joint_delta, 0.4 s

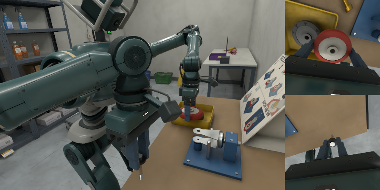R joints 96 76 -78 122 -79 104 -125, 352 -325 173, 0 0 -100, -13 -99 0, 25. L joints 111 32 -114 119 -80 71 -99, 371 98 75, 0 0 -100, 0 -100 0, 99. Torso joints 373. Base. Camera 500 -570 419, -44 83 -35, 89 44 -7

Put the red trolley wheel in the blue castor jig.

R499501499501499498500475 L471334533423512484591486 T501 B500500500
